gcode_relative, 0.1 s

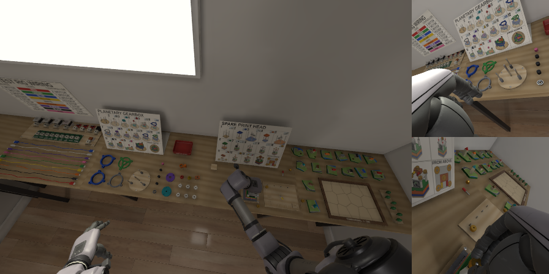R 289 -352 103, 0 0 -100, -43 -90 0, 7, tips 16 36 124, 22 60 125, 5 56 125, -12 43 55, -28 40 51. L 369 320 271, 0 0 -100, -100 0 0, 96, tips 15 12 123, 26 -105 124, 5 -106 125, -16 -106 122, -40 -102 103. Base. Head -28 58. Camera 221 -32 961, 47 -25 -85, -47 -88 0

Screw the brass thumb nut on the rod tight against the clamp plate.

T1 G91 G1 X0.0 Y0.0 Z0.0 A0.0 B0.0 C0.0 S0.0
